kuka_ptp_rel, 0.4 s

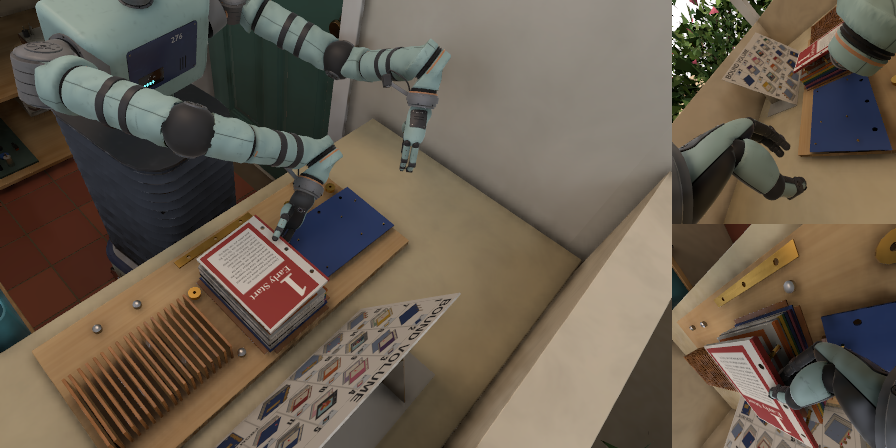R joints 108 15 -109 65 132 -142 20, 558 -135 105, 24 -96 13, 3 -13 -99, 1, tips 13 32 104, 16 45 105, 4 46 104. L joints 74 33 -11 66 100 -112 4, 659 177 167, 0 0 -100, -53 85 0, 39, tips 12 -14 104, 18 -65 105, 4 -65 106. Torso joints 181. Base. Camera 909 -555 858, -29 55 -78, 81 58 10

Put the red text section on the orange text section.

R: PTP_REL {A1 -2.59, A2 7.41, A3 9.85, A4 5.66, A5 -6.06, A6 7.89, A7 -5.53}
R: GRIP(0.0)
L: PTP_REL {A1 0.19, A2 -0.16, A3 -0.10, A4 -0.27, A5 -0.17, A6 0.07, A7 -0.05}
